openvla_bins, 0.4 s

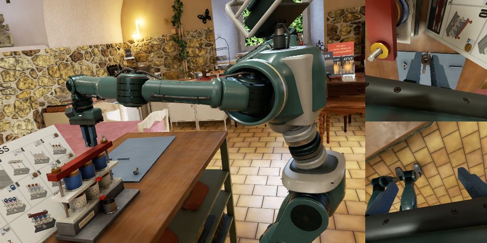R 264 -39 1466, 13 96 25, 54 -28 79, 110. L -320 75 1049, 13 96 25, -91 1 42, 17. Base. Camera 1341, -13 -96 -25

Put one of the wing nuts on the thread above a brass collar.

128 128 128 128 128 128 255 103 96 69 128 128 128 22 128 128 128
